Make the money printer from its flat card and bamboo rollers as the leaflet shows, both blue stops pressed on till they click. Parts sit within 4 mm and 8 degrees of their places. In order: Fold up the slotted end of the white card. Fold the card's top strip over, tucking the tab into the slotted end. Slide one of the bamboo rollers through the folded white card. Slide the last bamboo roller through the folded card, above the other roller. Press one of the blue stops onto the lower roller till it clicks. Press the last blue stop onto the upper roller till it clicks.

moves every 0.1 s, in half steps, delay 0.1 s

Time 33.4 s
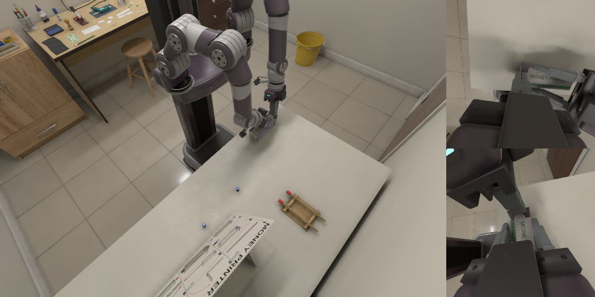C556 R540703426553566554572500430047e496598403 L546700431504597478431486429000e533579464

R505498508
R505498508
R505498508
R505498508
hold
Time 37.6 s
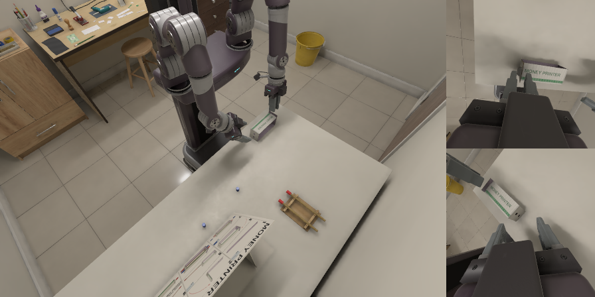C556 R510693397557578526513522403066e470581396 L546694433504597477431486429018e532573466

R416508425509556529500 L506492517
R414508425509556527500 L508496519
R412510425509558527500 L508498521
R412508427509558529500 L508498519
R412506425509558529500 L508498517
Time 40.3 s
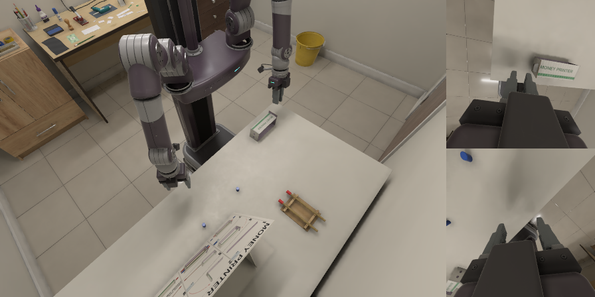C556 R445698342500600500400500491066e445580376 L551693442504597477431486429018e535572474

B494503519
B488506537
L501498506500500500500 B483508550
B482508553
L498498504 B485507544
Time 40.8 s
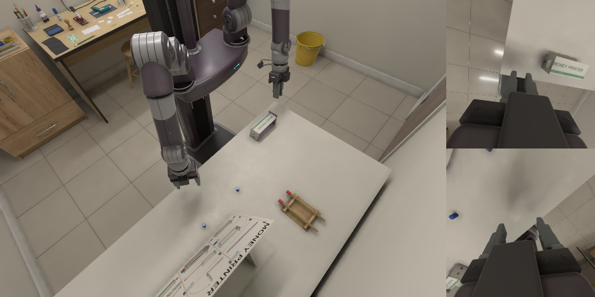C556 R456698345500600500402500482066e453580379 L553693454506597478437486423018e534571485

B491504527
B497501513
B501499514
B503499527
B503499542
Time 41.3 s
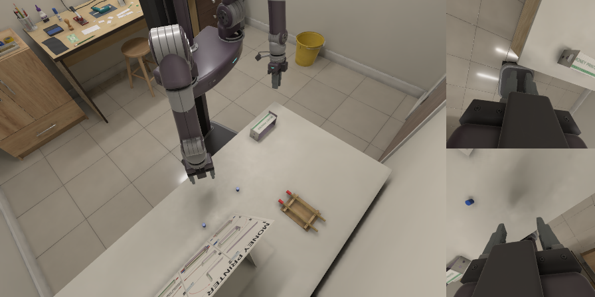C556 R469698349500600500404500472066e462580382 L553693468508597479445486417018e532571496

B503499555
B504498564
B505498572
B505498575
B505498577
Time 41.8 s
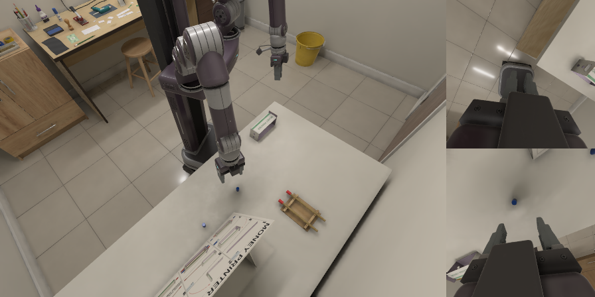C556 R498698352500600500412500453066e485580383 L558693485512597481463486408018e531571508

B505497573
R498496504498500500500 B504498567
R498498502 B503498558
B503499546
B502499532
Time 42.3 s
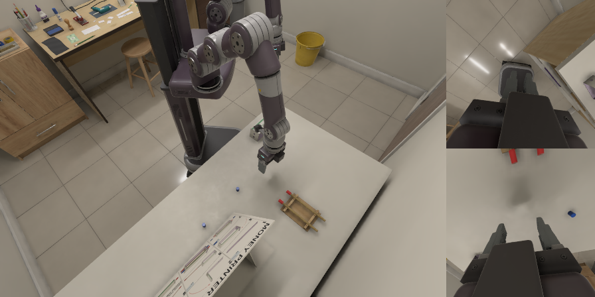C556 R534698363500600499426499433066e513580390 L558693507517597484487486402018e526571523

B501499517
hold
hold
hold
hold
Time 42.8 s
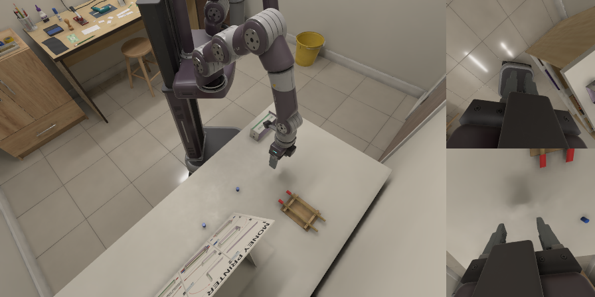C556 R542698367500600499430500428066e520580393 L557693512518597485493486401018e524571526

R498498500500500500462
R496498484
R494498464
R492498441
R488498421500502500500
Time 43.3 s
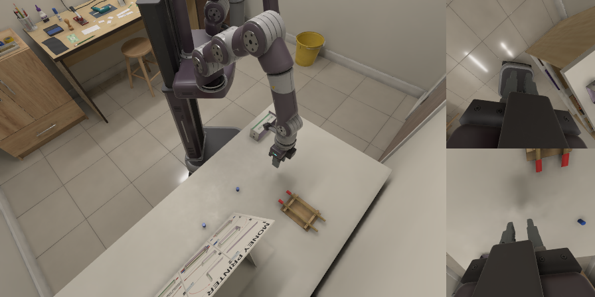C556 R542698363500600500430500428028e519581391 L557693512517597485493486401018e524571526

R486498409
R488498405
R488498407
R489498417
R491498437498502500500
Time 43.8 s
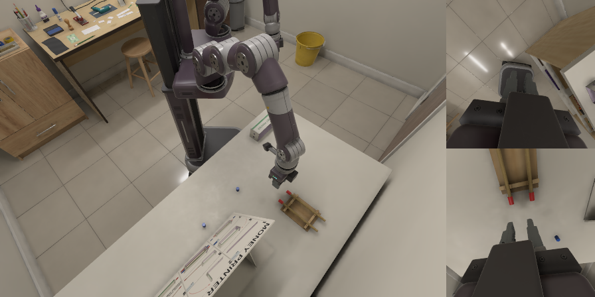C556 R539699340500600501430500429028e514590380 L557693512518597485493486401018e524571526

R494498458
R496496480
R497496494
hold
hold
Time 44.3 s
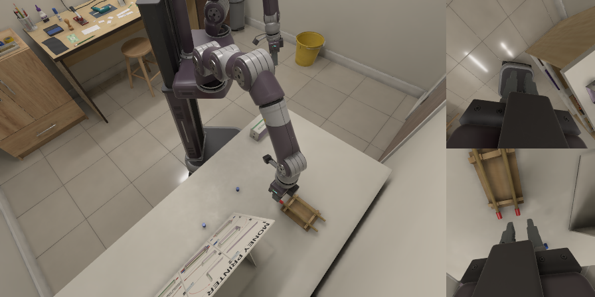C556 R538699330500600500429500429028e513595376 L557693512518597485493486401018e524571526

hold
hold
R498498502
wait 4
R500496504
hold
hold
hold
R500512502
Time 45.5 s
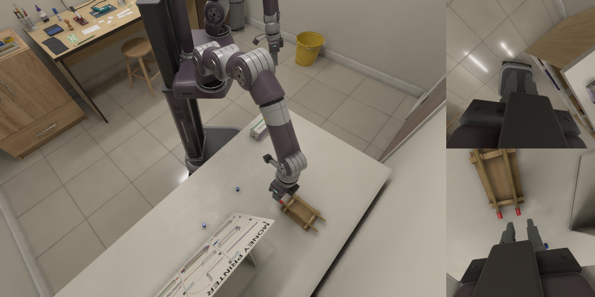C556 R538698330500600500429500429028e513595376 L557693512517597485493486401018e524571526

R502526504500498500500
R503534506
R503536506
R501534506
R500530504
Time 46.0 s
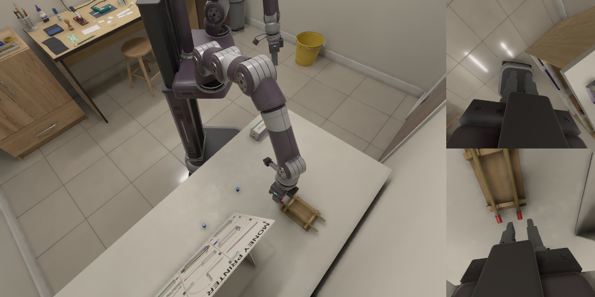C556 R539705331500600500430500429028e515600375 L557693512517597485493486401018e524571526

R498524502
R498520500
hold
R498502502
hold
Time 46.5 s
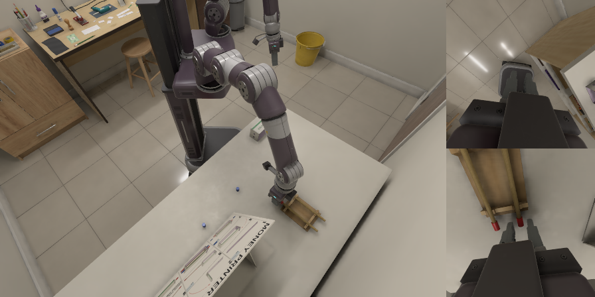C556 R539712331500600500430500429028e515604374 L557693512518597485493486401018e524571526

hold
R498498502500500500472
hold
hold
hold
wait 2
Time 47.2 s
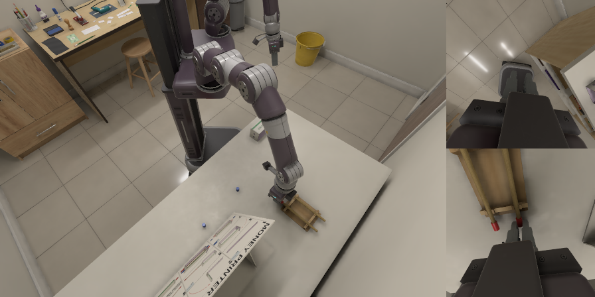C556 R539712331500600500430500429011e515605374 L557693512517597485493486401018e524571526

R498476502
R500456502500496498500
R509442509500476498500
R520442518500456500500
R527456525500442502500
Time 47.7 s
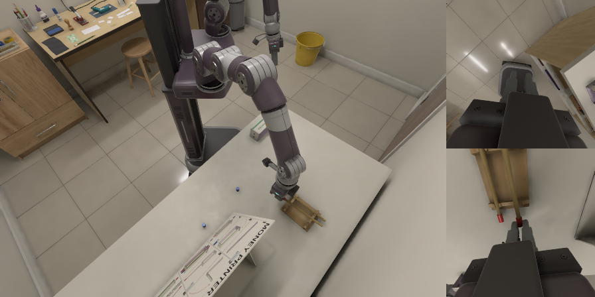C556 R540704332501600500438500421011e515599375 L557693512518597485493486401018e524571526

R529472527500434502500
R529480527502430500500
R529480527502430500500
R529482527500432500500
R529482527500436498500
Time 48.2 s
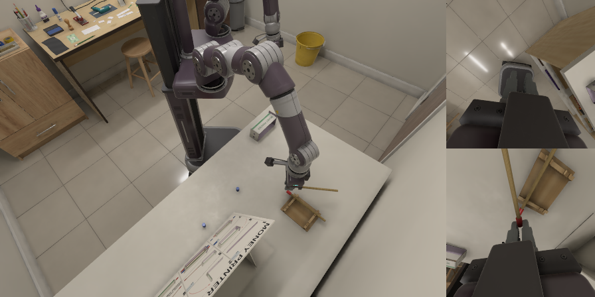C556 R548697339499600501494500400011e518593381 L557693512517597486493486401018e524571526

R524484522500446498500
R516488516500462500500
R507494509500480500500
hold
hold
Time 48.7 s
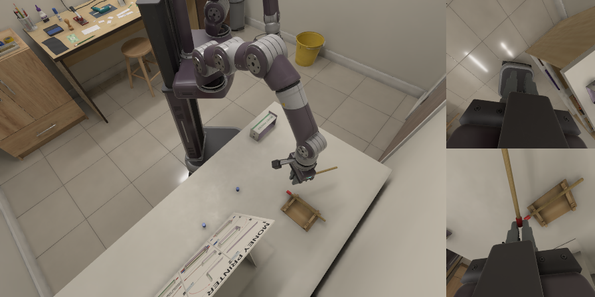C556 R553695343500600500529500404011e521591384 L557693512517597485493486401018e524571526

hold
B500502497
B501508488
B502517474
B503526460
B505534448
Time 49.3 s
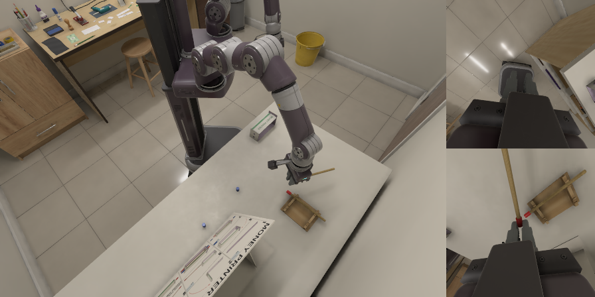C556 R548695342500600501526501403011e518591386 L558693511517597485490487401018e526571527

B506540438
B507545429
B508548424
B508549423
B508548423
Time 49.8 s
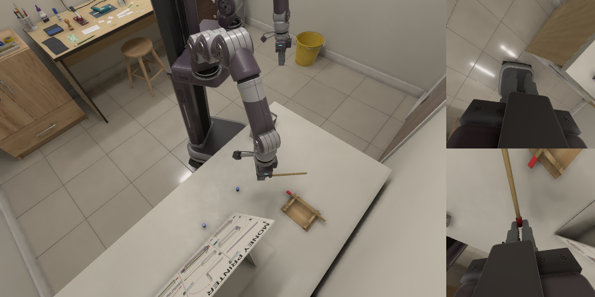C556 R519695348500600500503500400011e499591397 L567693511513597481468486406018e539571533

B507546426
B507543432
B506537441
B505531452
B503523465
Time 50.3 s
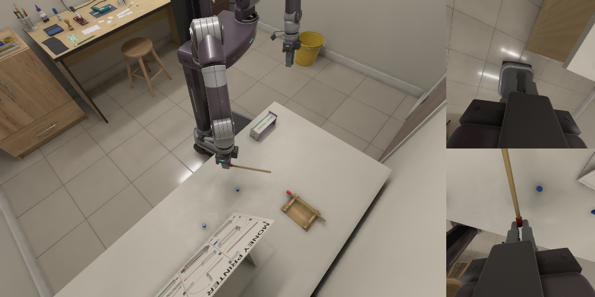C556 R488694362500600500477500403011e481592414 L576693507508597479445486418018e555571535

B501514479
hold
hold
hold
hold
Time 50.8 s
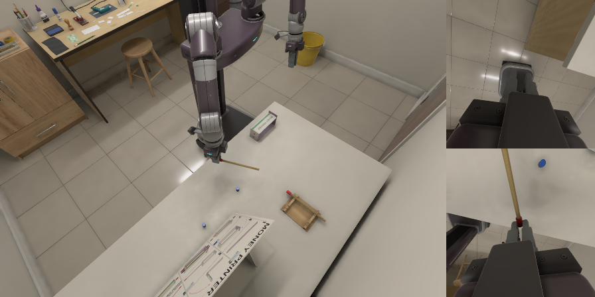C556 R481694367500600500471500404011e477591419 L578693506506597478439486422018e559571535

hold
hold
hold
hold
R500502502500490500500 L488496483498502502500
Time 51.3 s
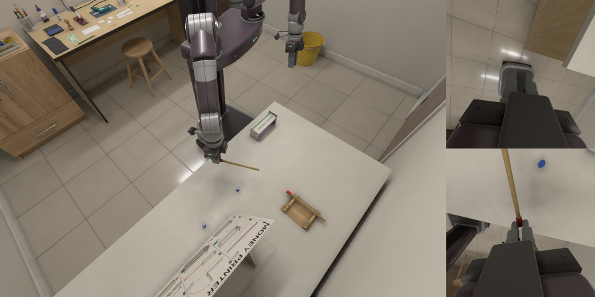C556 R481695367500600500471500404011e477591419 L578693506506597478439486422018e559571535

R502506502500478500500 L474492463494506505500
R502510502500466500500 L459490436492510505500
R502514504500458500500 L447486419495510507500
R502516504498454500500 L442484410499510506500
R504518502498452500500 L440484408501512506500
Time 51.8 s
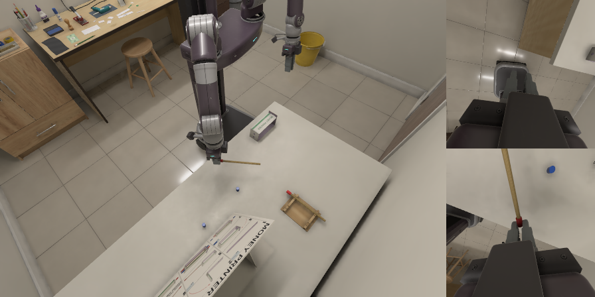C556 R481697367500600501492501400011e478593418 L571691493502597475436482425018e556570528

R504516502500456500500 L447488417502510502500
R502512502500460500500 L454488428504506498500
R502510504500464500500 L459486432503504494500
R503512506500462500500 L458486428501502490500
R502514504500460500500 L458486424501500486500
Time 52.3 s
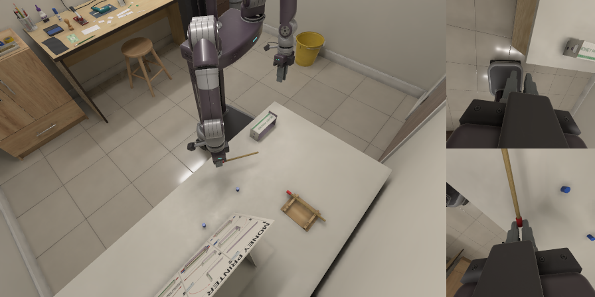C556 R482702367500600500531500405011e478596417 L558688472500598478430484430018e548570514

R502516504498458500500 L455484416496498480500
R504516504498454500500 L454484408489496475500
R509522507500456500500 L454482406479494474500
R513530511500464500500 L454480406471494475500
R514532515500478498500 L461482422472494479500
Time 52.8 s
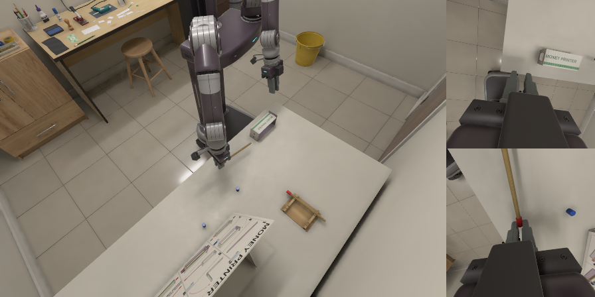C556 R483707368500600500565500424011e479599416 L546685449518594473430493429018e533574506

R512524515 L472488443476496486500
R507512511 L485492469485498494500
R503502506498500500500 L495494490492500497500
hold
hold
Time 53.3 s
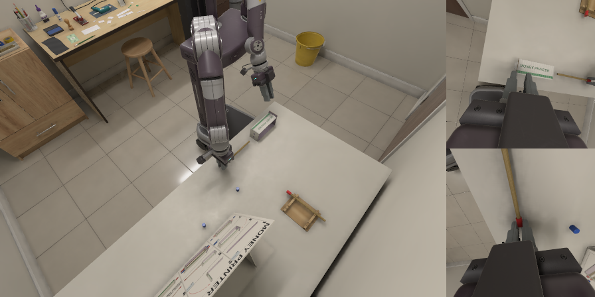C556 R486713370500600500572500431011e481602415 L539682436530586459431489428018e525578503

hold
hold
hold
L495514509
L487532513
L482554520498500498500
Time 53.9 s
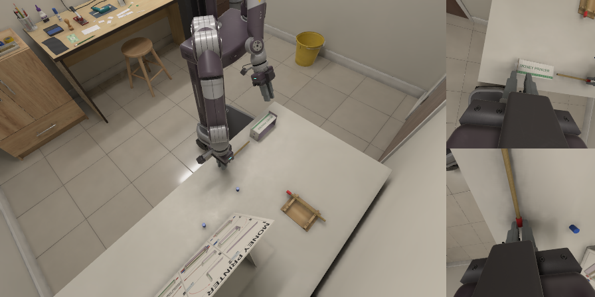C556 R486712370500600500572500431011e481602415 L539683436530586458431489429018e525579503

L478568522
L482576520496498498500
L489574513496498498500
L497558506498500498500
L500538502
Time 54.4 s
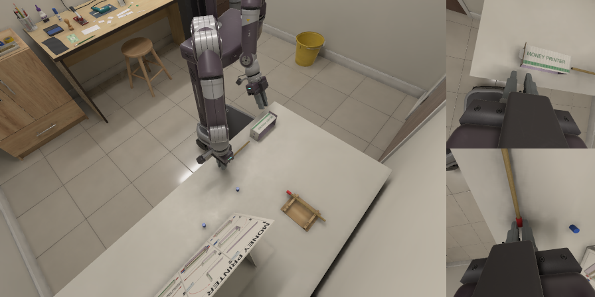C556 R486712370500600500572500431011e481602415 L535701440532585457431489428018e521590496

L500518502
L500506504498500500500
hold
L500496502
hold
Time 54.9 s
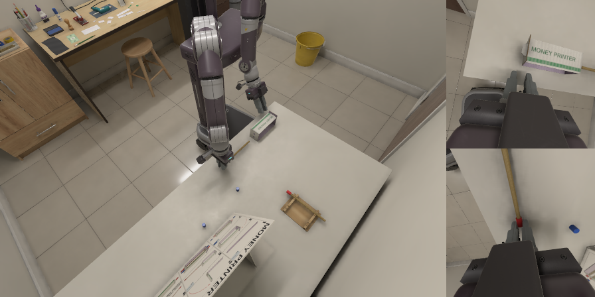C556 R486712370500600500572500431011e481602415 L535706440532584456431489428018e520594493

hold
hold
L505504493
L512508485500502498500
L516510480
L516510482500502500500
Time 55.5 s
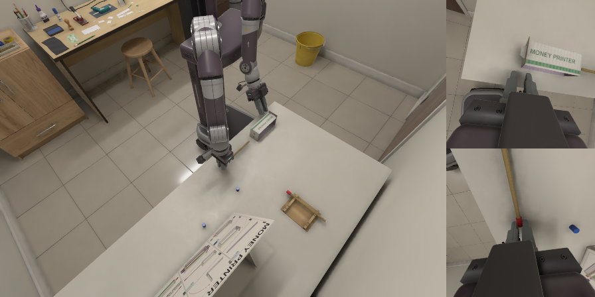C556 R486712370500600500572500431011e481602415 L536707438532584456431489429018e521596493

L514508484
L513506491
L508500495
L502498500
hold
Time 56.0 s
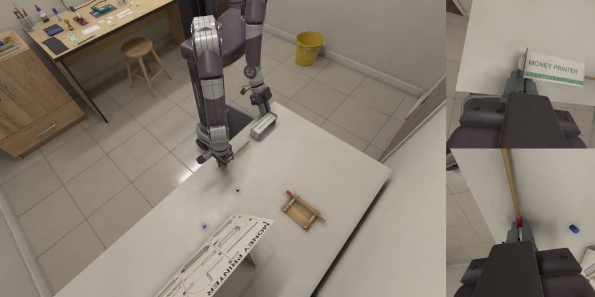C556 R486712370500600500572500431011e481602415 L540709434531584456430489429018e524599491

hold
L500498504500500500482
hold
hold
hold
hold
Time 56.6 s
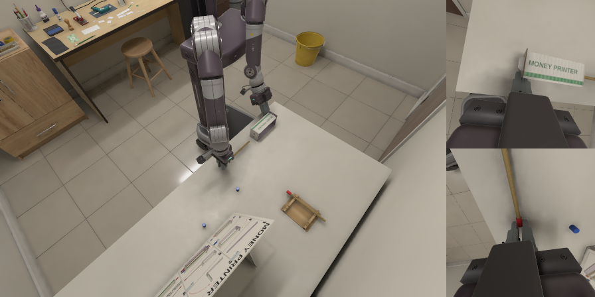C556 R486712370500600500572500431011e481602415 L540709434531584456430489429000e524599491

hold
L498500500505500493500
L498500500511500489500
L498500500513500487500
L498500502513500487500
L498502504509500491500
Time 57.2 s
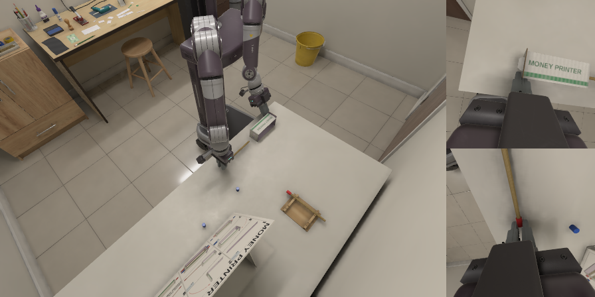C556 R486712370500600500572500431011e481602415 L539709433537584462430499429000e522600490

hold
hold
hold
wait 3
R509500511
R520500522500498500500
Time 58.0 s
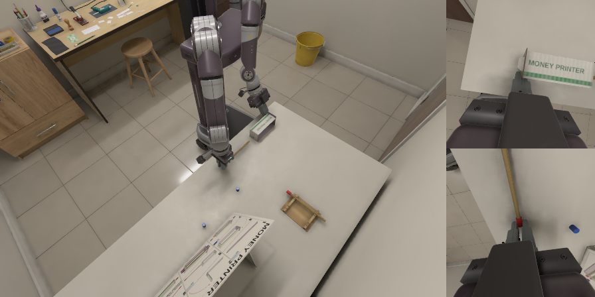C556 R486712370500600500572500431011e481602415 L539709433540584464430502429000e521601490

R525500526
R520500522
R512500515
hold
hold
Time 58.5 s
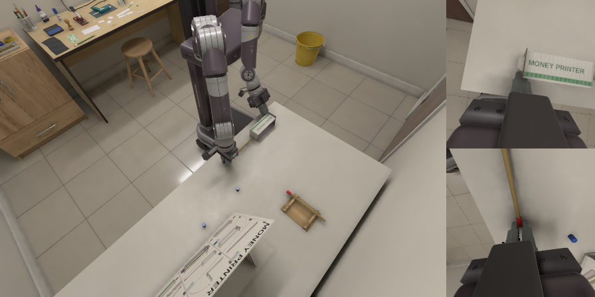C556 R490713375500600500573500431011e484600416 L539709433540584464430502429000e521601490

hold
R500496502
R503496506
R505496508
R505498510
R505498508
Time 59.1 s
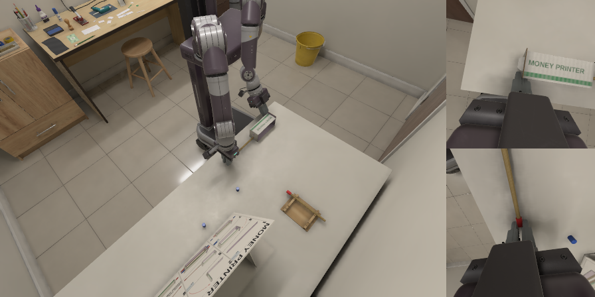C556 R491713375500600500573500431011e484599417 L539709433540584464430502429000e521601490

R505498508
R505498506
hold
R500498504
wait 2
R511498513
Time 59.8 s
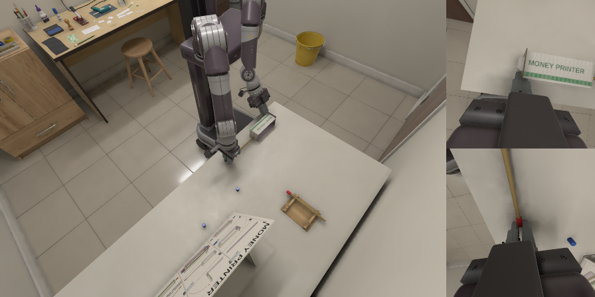C556 R492713376500600500573500431011e485599417 L539709433540584464430502429000e521601490

R523498526
R534496537
R541496542
R543498546
R543498546
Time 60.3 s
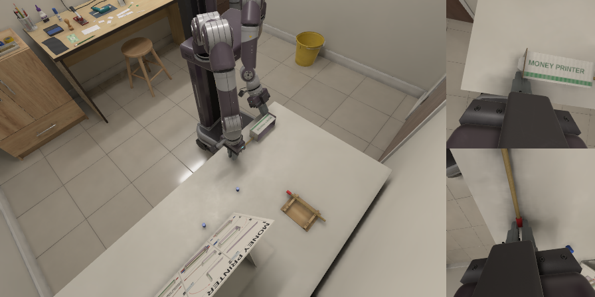C556 R499713383500600500573500431011e490596419 L539709433540584464430503429000e521601490

R543496544
R541498544
R534498539
R525498528
R512498517
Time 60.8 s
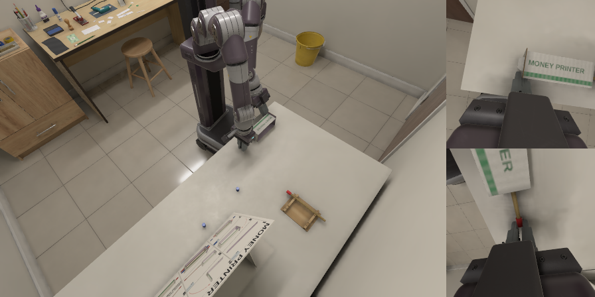C556 R509713394500600499573500431011e498593424 L539709433540584464430503429000e520601490

hold
hold
hold
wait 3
R502498504
R505498506
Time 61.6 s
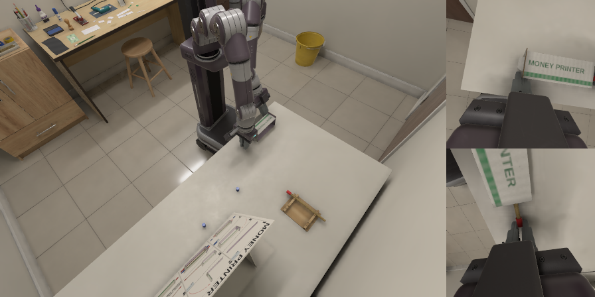C556 R511713395500600500573500431011e499593424 L539709433540584464430503429000e520601490

R507498507
R507498509
R507498509
R507498509
R507498509
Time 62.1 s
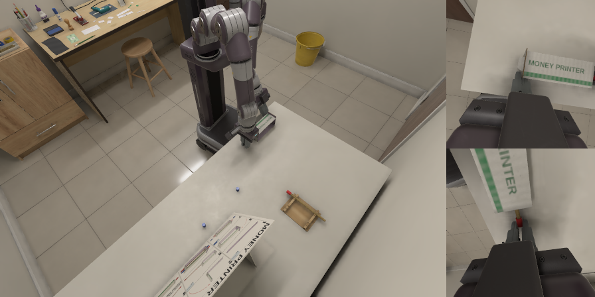C556 R512713397500600500573500431011e500593425 L539709434540584464430503429000e520601490

R507498509
R507498509
R505496510
R505496508
R505498508
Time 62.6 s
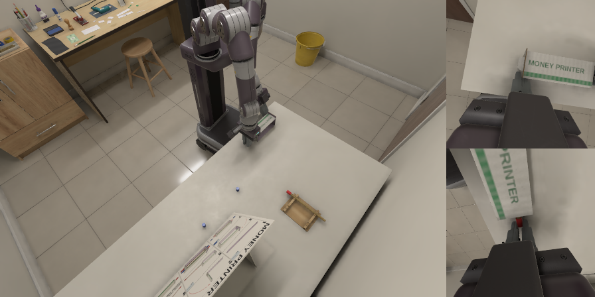C556 R514713399500600500573500431011e502592426 L539709434540584464430503429000e520601490

R505498506
hold
hold
hold
R503498506
R507498509
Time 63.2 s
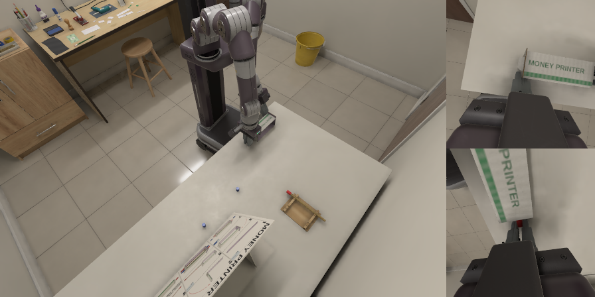C556 R515713399500600500573500431011e502592426 L539709434540584464430503429000e520601490

R507498509
R507498509
R505498508
R505498508
hold
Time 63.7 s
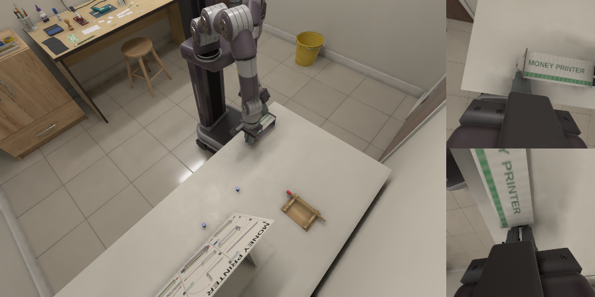C556 R516713401500600500573500431011e504592427 L539709434540584464430503429000e520601490

hold
hold
L500498502500500500500
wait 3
R500498504500500500513 L500498504500500500518
hold
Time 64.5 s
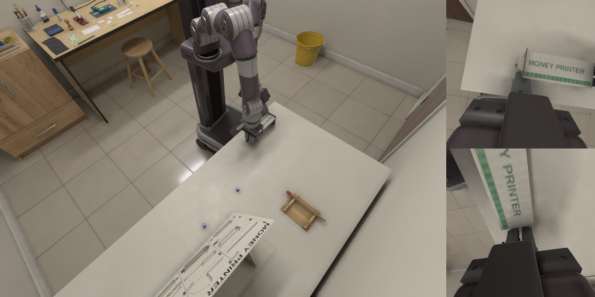C556 R517713401500600500573500431011e504592428 L539709433540584464430502429000e521601490

hold
hold
hold
hold
R500496500 L488492515500500500510
R498494500 L479484532500496500500
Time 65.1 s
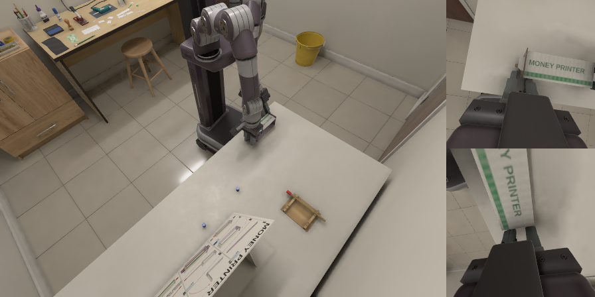C556 R517713402500600500573500431024e504592428 L539709434540584464430503429020e521601490

R498492500 L498482555498478502500
R496492500 L526484572497456506500
R498492500 L553488579495442511500
R498490500 L567492579495434511500
R498490498 L573496579495430511500
